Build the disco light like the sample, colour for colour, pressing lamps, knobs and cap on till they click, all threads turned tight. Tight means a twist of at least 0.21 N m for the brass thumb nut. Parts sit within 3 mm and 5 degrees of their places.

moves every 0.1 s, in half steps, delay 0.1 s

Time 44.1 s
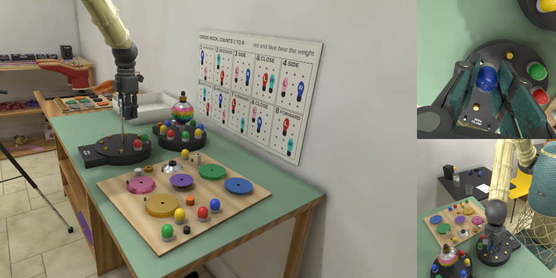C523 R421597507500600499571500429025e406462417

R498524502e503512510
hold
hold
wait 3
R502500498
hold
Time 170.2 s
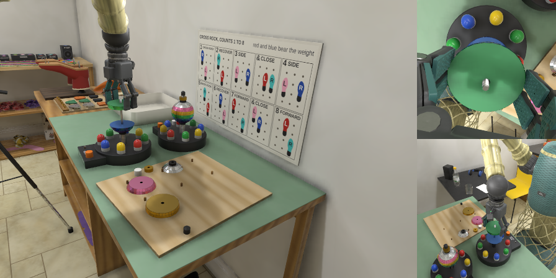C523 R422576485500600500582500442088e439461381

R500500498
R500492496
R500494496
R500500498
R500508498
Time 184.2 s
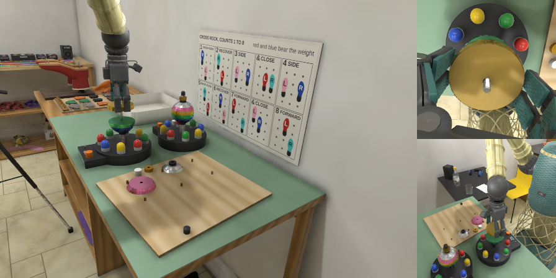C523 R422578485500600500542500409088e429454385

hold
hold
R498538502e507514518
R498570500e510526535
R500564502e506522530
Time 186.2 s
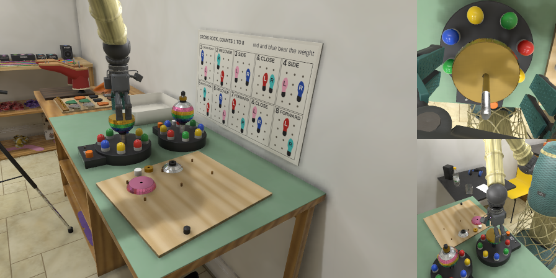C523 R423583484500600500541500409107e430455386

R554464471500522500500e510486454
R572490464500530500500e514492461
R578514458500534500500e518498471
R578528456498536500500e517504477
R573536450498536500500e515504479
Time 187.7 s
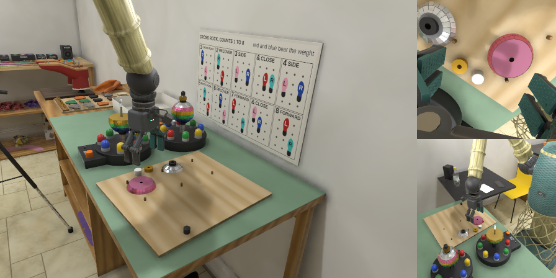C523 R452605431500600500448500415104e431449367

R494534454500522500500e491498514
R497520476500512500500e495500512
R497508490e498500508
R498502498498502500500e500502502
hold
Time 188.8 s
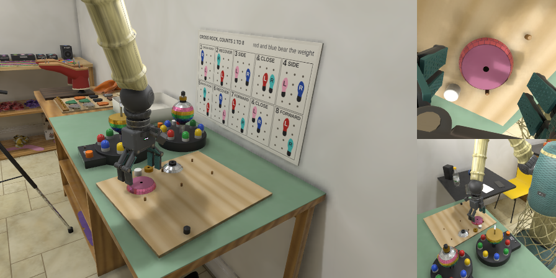C523 R452612426500600500449500414100e433451370

R500528500
R500534500500496500494
R500530500
R498520500
R498508500
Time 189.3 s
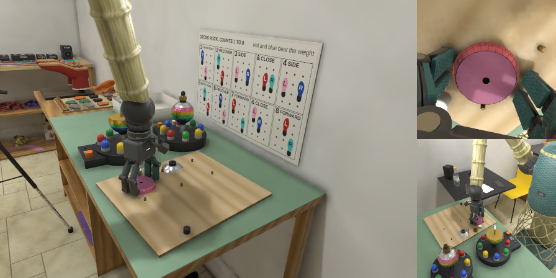C523 R452620426499600500457499410090e436455375

hold
hold
R498504500500500500490
hold
hold
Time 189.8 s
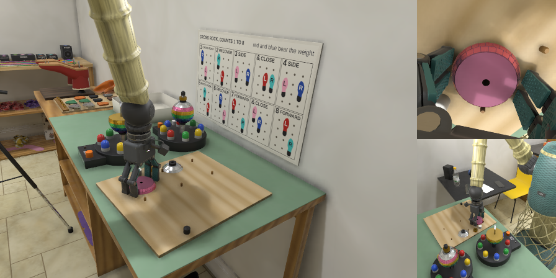C523 R452620426500600499457500410085e435455375

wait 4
R500504502
R500502502
R500498502
R500494500e505498488
R500484500
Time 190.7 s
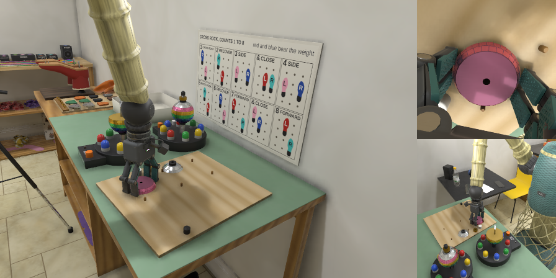C523 R452619426500600499457500410083e435455374

R500476500
R498482500
R498492500
hold
hold
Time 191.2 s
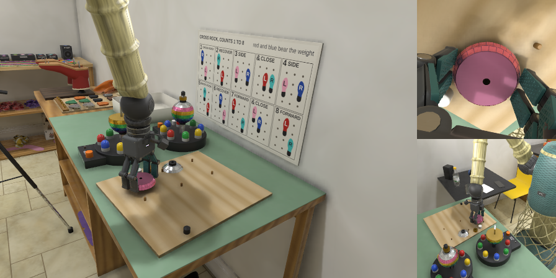C523 R452616426500600500457500410083e435453372

R498484504
R495466512
R493444524
R488430535e482474467
R481424553
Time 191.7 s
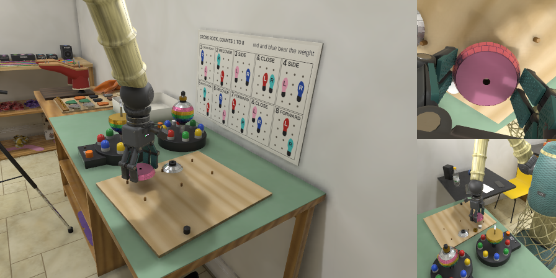C523 R450603432500600500457500410083e431448366

R477428565
R474432577
R472434583e479490513
R474438585502498500500
R474440585
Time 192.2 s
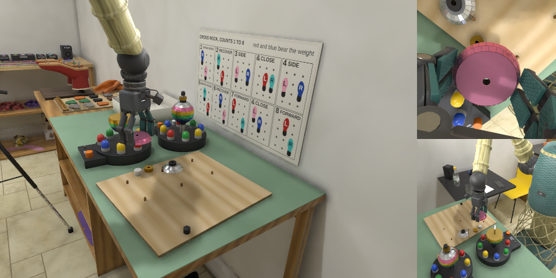C523 R443585453500600500458500409083e424444369

R472440585
R470438585e478498531
R472438585e480502531
R474442581e480504533
R476450571
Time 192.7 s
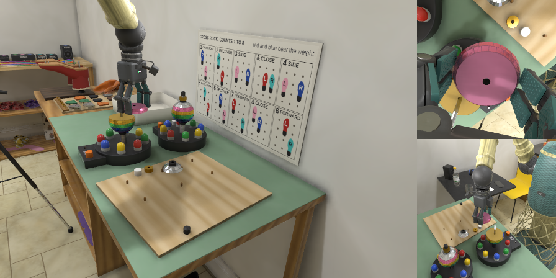C523 R437571473500600500458500409083e417444378

R481458557
R488474537
R493486520
hold
R500498502
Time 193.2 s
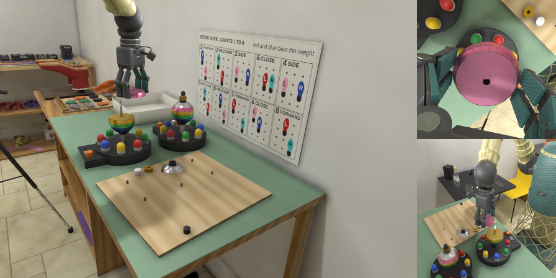C523 R434564483500600500458500409083e414444382

hold
hold
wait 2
R480502503
R460506506
R449508509
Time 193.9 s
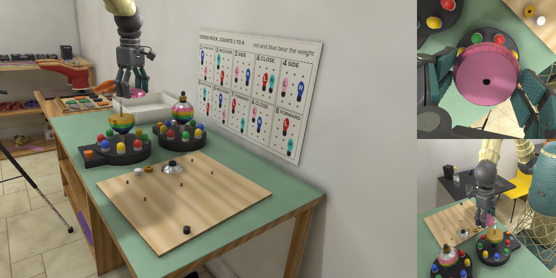C523 R430565483500600500458500409083e412443383

R451512509e483498515
R466514506
R480514503
R490512501
R496510500
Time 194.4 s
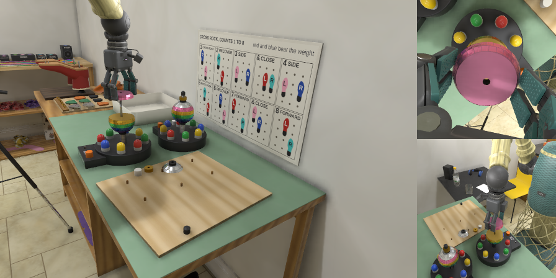C523 R422568485500600500458500409083e409443386

R500512500
R502512500
R500508500
hold
hold
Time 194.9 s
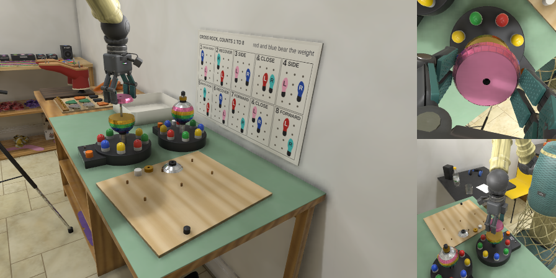C523 R422571485500600500458500409083e409444388

hold
R500516500
R500532500
R500534500
R500524500
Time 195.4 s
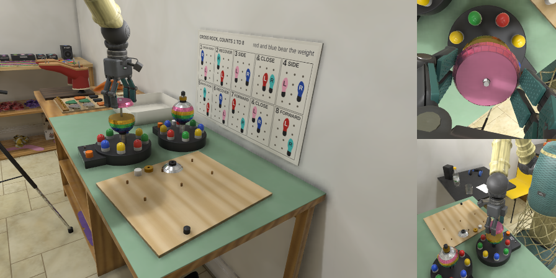C523 R422576485500600500458500409083e410445390

hold
hold
R500506500
hold
R500502500
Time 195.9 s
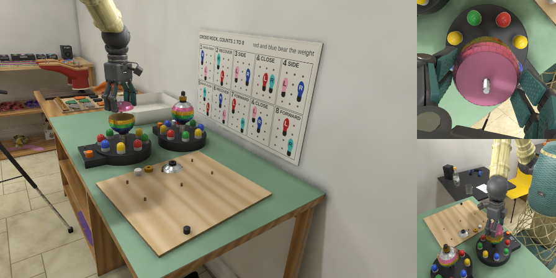C523 R422578485500600500458500409083e410446391

R500522502e511512511
R500544502
R500542500
R500524500
hold
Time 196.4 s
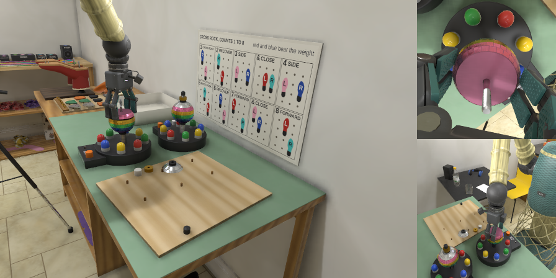C523 R422585485500600500458500409083e411449395

hold
hold
R500500500500500500519
hold
hold
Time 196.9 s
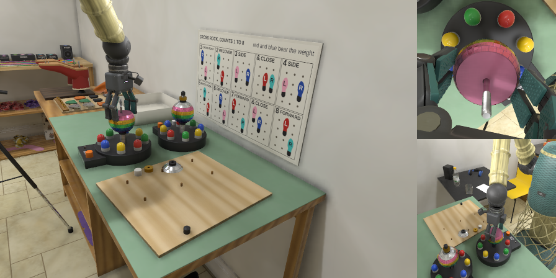C523 R422586485500600500458500409099e412449395

hold
R500496498
R510482493
R525470485500498500500
R545472474500490500500
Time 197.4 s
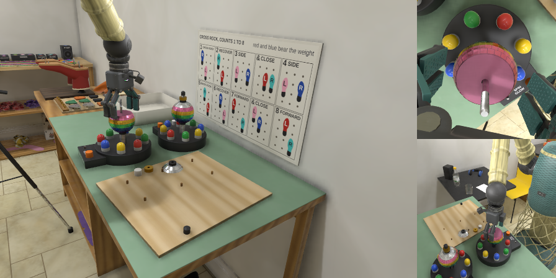C523 R426582483500600500459500409102e412448392

R564488465500482500476e550504455
R578510458500472500500e571518454
R585530452500466500460e578528458
R587542450500464500475e578534460
R585542452500464500483e574536460
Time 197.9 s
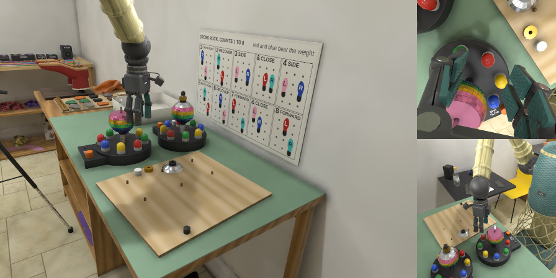C523 R447587471499600500486500401053e430452380

R585544452498462498500e572540460
R584544454500462498500e568542460
R580550456500464498500e566546463
R572552460500466498500
R554544469500472500500
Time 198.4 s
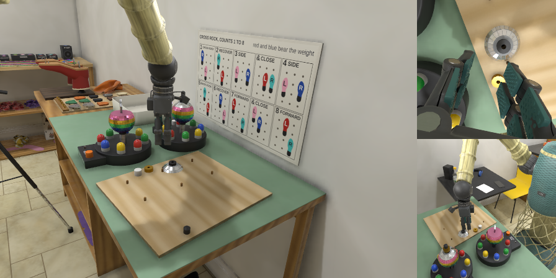C523 R467599460500600500517500401043e449464369

R533530480500482500500
R515514491500492498500
hold
hold
hold
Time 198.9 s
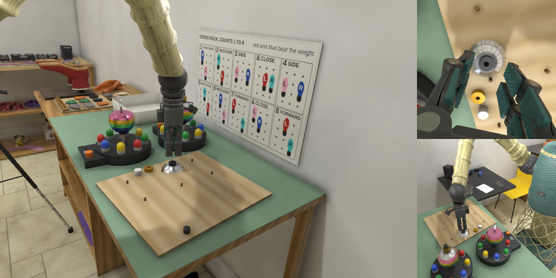C523 R471603457500600500526500403043e452468367

R500522502
R500542502e511522521
R498550502e513524523
R500540500500500500500e509518518
R498526498e505512514
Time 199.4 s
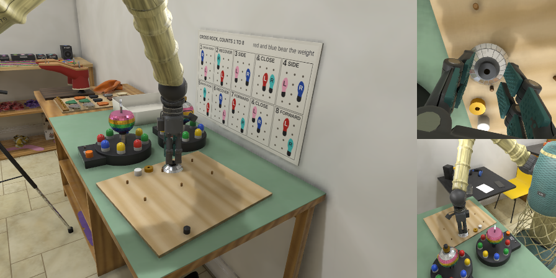C523 R471612457500600500526500403043e455472371

R498514500e504508508
R500506500
R500502500
hold
R498500500500500500460
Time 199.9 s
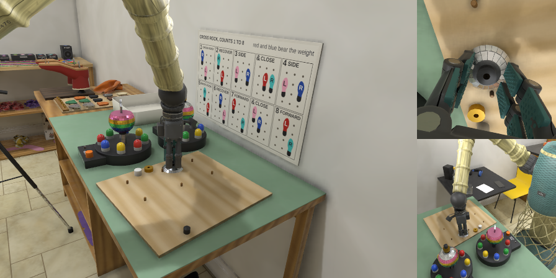C523 R471614457500600500526500403043e455473372

R500500500500500500460
R500500500500500500460
hold
hold
hold
R498490502
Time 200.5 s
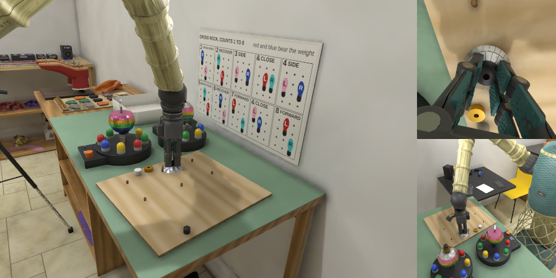C523 R471614457500600500526500403021e455473372

R496476504
R487454509
R479434517e479470485
R469424526e475466489
R458420534e468466496
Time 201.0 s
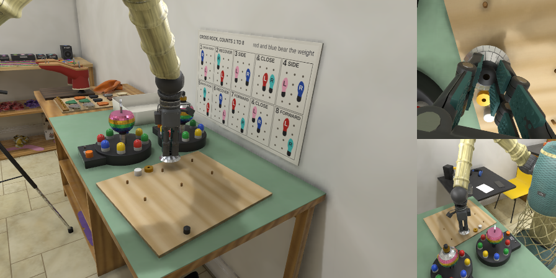C523 R467601461500600500526500403021e451467370

R448422539e464466506
R442426545e461468512
R439430549e463470518
R437432549e463472520
R437432551e461474520
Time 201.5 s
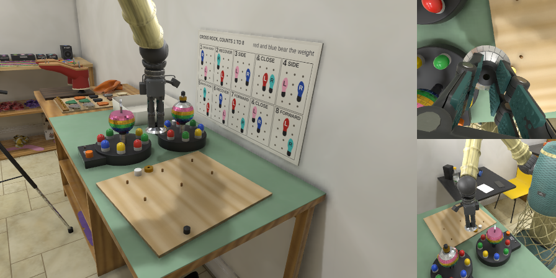C523 R450580474500600500526500403021e440458373

R437430551e461478520
R437430549
R437432549
R443436547
R452448540e473488517
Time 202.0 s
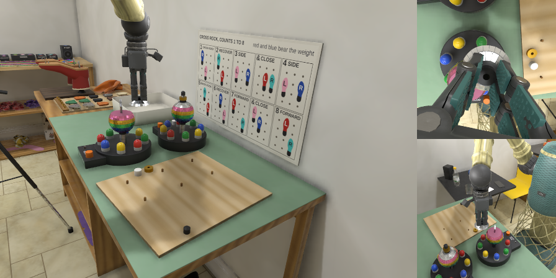C523 R436563486500600500526500403021e428451379

R467464526
R481480515
R492488508
hold
hold
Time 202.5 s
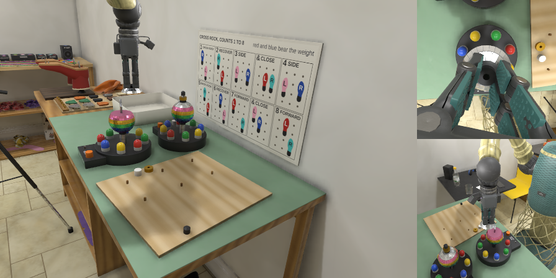C523 R431558490500600500526500403021e426450381

hold
hold
R498500500
hold
R500502500
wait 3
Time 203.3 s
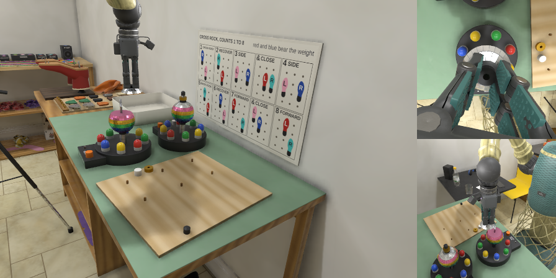C523 R431558490500600500526500403021e426450381

R484504491
R471508482
R463512478
R463514480
R475516485e498498496
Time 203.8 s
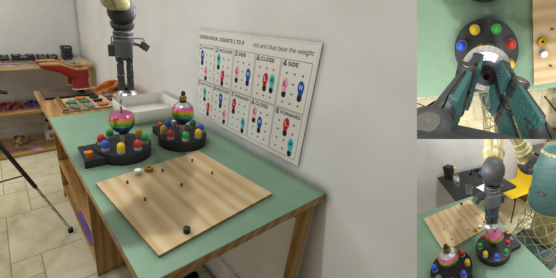C523 R425560486500600500526500403021e422447379

R486516491
R494514496
R496512500
R498510502
R500510500
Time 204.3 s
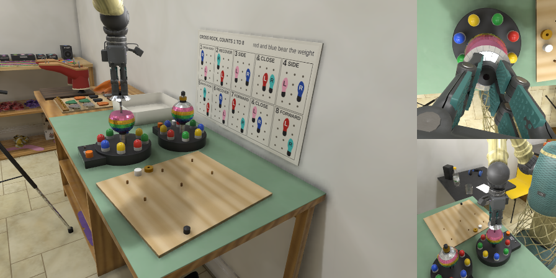C523 R422564485500600500526500403021e423448380

R500508500
R500502500
hold
hold
R500518500
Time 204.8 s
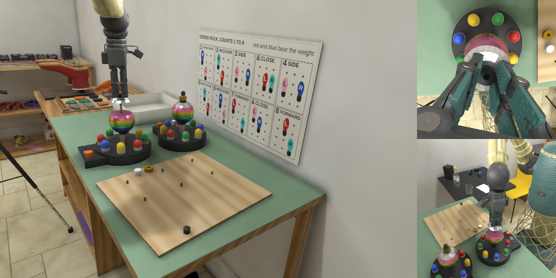C523 R422566485500600500526500403021e423448380

R500534500
R500534500
R498522500
R498510500
hold
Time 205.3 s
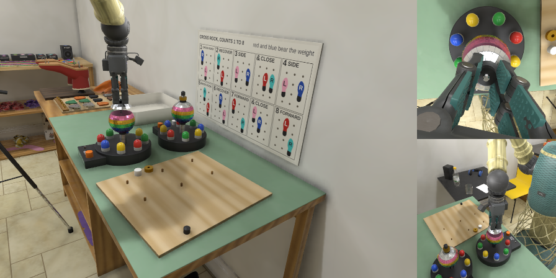C523 R422571485500600500526500403021e423450383

hold
hold
R500508498
R500520500e510510509
R500524502
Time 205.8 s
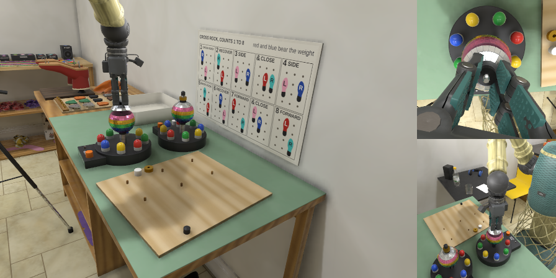C523 R422574485500600500526500403021e424451384

R500518500
R500508498
R498502500
hold
hold
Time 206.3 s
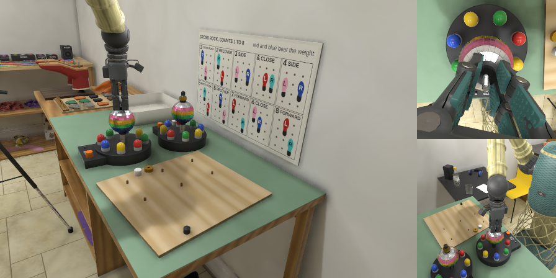C523 R422577485500600500526500403021e425452386

hold
R500500500500500500520
hold
hold
hold
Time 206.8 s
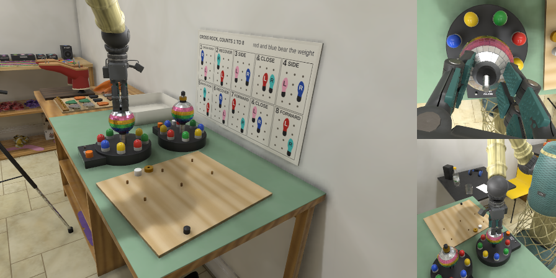C523 R422577485500600500526500403041e425452386

R500492500
R500468500
R504444496500498500500
R513430489500494500500e506484458
R527436479500488500500e519490451
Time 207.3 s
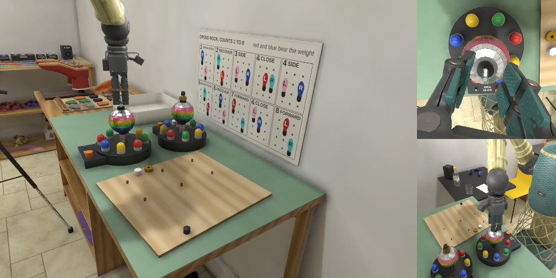C523 R424565483500600500529500404041e424449380

R544468470500484500500e533502452
R554506461500482500500
R556540455498480500500
R555560451498480500500
R547570448500480500500e551530473
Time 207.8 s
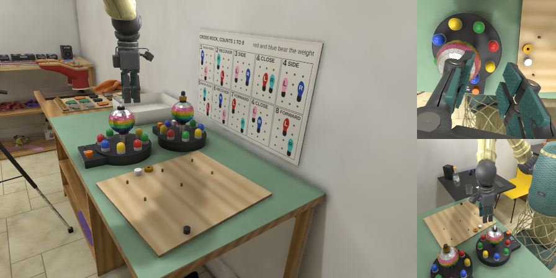C523 R437570473500600500543500410041e435452369

R539572444500480500500e550530469
R531572438500480500500e542526470
R521572435500480500500e536522470
R514568433500480498500e532518470
R510570430500480498500e528520471
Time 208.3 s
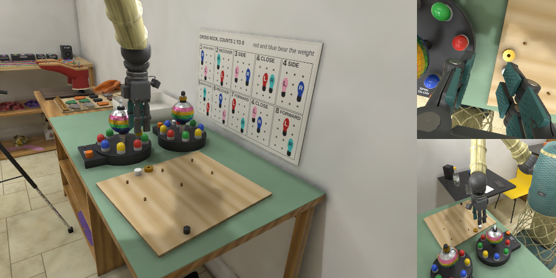C523 R444591455500600500561500421041e446459361

R505572434500480500500e525520479
R503570442498482500500e525522487
R502554458498486500500
R501536476500492500500
R501516490
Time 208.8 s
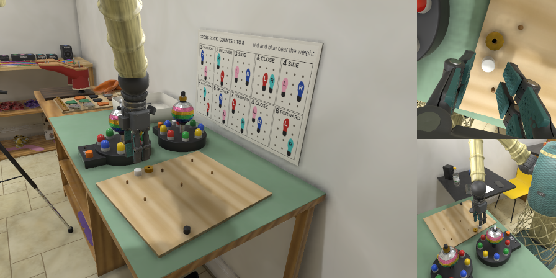C523 R445606443500600500570501429041e452464357

hold
R498498500
hold
hold
R500522500
R500544500
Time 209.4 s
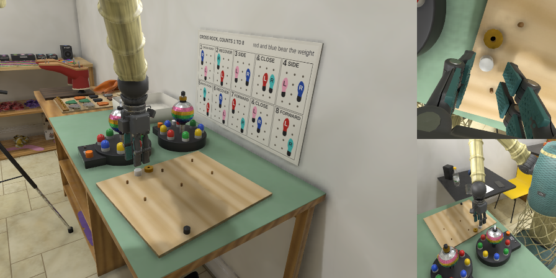C523 R445606443500600500570500429041e452464358

R500550502e510520535
R500540502e509518526
R498528500e505512518
R500516498
R500506500
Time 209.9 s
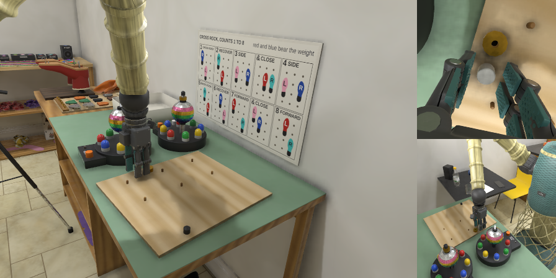C523 R445617443500600500570500429041e454468365

hold
hold
R498498500500498500460
hold
R500500500
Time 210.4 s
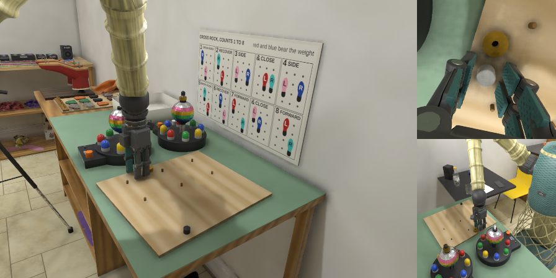C523 R445617443500600500571500430021e454468365

hold
R500498502
R494486502
R486470505
R469454510500504498500
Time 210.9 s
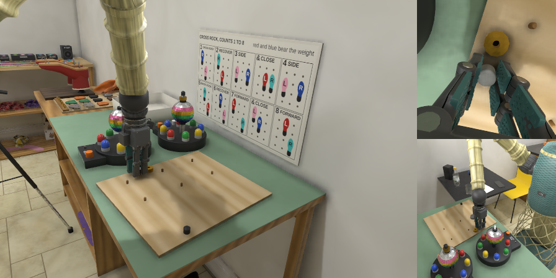C523 R444614443500600500571500430021e453467364

R451444517500506500500e468466498
R431448522498508500500e463466510
R418456528498512500500e455466526
R408468531500514502500
R402472535500516502500
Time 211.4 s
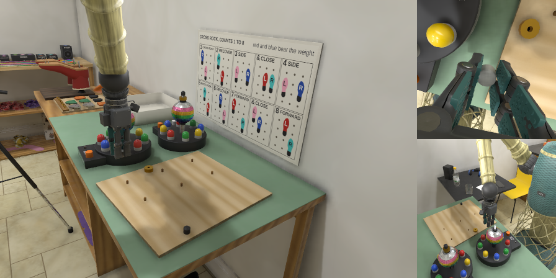C523 R423601451500600500563500422021e441457369

R400476537500516502500e439470553
R402478543500514502500e441476553
R409480551500514502500e443484555
R421484560502516500500e447492557
R435498565502516500500
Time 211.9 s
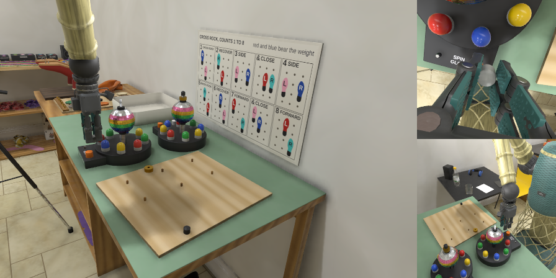C523 R400596464501600500551499414021e424450384

R451514566502516502500
R467528556500514502500
R482532541500510502500
R493526524502506500500
R497516512
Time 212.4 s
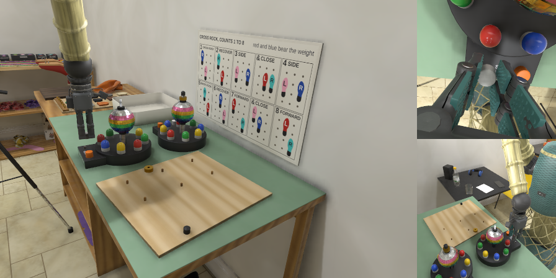C523 R393603475500600500543500410021e416454400

R498506504
hold
hold
hold
R494510498e502506506
R488522495
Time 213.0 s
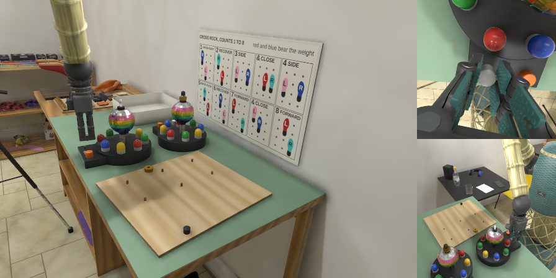C523 R392605475500600500543500410021e416455401

R486524493
R486518495
R492514498500502500500
R498512498
R500512500
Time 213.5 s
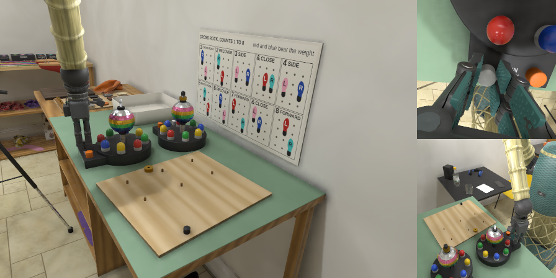C523 R390609475500600500542500409021e413456405

R500510500
R500506500
hold
hold
R500504500
R498508500
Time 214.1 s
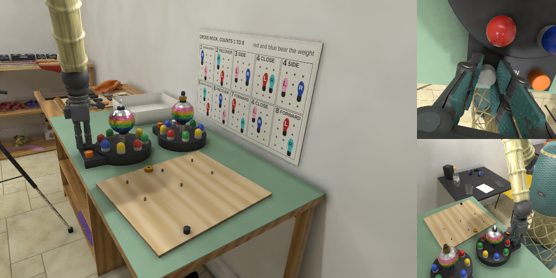C523 R390611475500600500542500409021e413457406

R498514500
R500516500
R500518498
R500524498
hold
